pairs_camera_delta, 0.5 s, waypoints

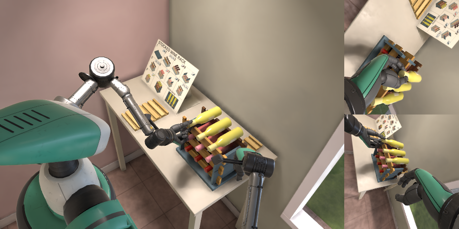R 219 191 893, -1 71 71, 17 -70 70, 27, tips 15 26 125, 24 68 126, 6 67 125, -10 40 66, -22 39 59. L 75 43 1161, 83 -43 35, 15 -45 -88, 14, tips 19 -35 124, 24 -65 125, 3 -63 123, -10 -40 66, -21 -39 59. Base. Camera 1093, 1 -71 -70

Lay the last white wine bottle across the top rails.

R: position x=+0 y=+0 z=-1 grip=+1 thumb thumb_x=+0 thumb_y=+0 thumb_z=+0 index index_x=+0 index_y=+0 index_z=+0 middle middle_x=+0 middle_y=+0 middle_z=+0 ring ring_x=+0 ring_y=+0 ring_z=+0 little little_x=+0 little_y=+0 little_z=+0 | L: position x=+1 y=+13 z=+12 rotation rx=+0.2 ry=+0.3 rz=+0.1 grip=-14 thumb thumb_x=+1 thumb_y=-30 thumb_z=-13 index index_x=-2 index_y=+14 index_z=-5 middle middle_x=+1 middle_y=+12 middle_z=-6 ring ring_x=+0 ring_y=+0 ring_z=+0 little little_x=+0 little_y=+0 little_z=+0 | base forward=+0 left=+0 turn_left=+0.0
